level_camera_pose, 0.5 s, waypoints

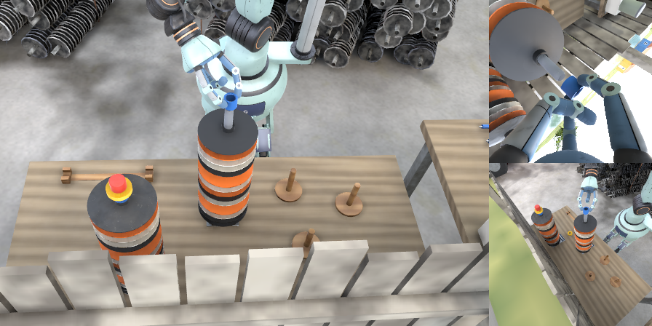R 16 821 792, 57 61 -54, 43 -79 -43, 34, tips 0 28 102, 21 9 149, -22 9 149. Base. Camera 1335, 6 80 59, 100 -7 0
R504705448557561446543421457034t500500500i500500500m500500500 B500500500

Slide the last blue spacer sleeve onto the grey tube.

R504709448557561446543421457019t500500499i490498497m510498497
